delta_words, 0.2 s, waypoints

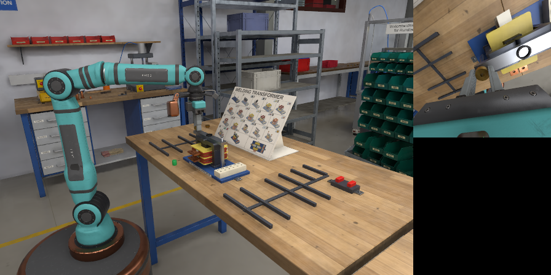R -51 350 1222, 1 100 0, 33 0 -94, 27. Base. Camera 495, -1 31 95, 100 3 0

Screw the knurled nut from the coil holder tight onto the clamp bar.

R right 0 tipaway 0 open 15 B500500500
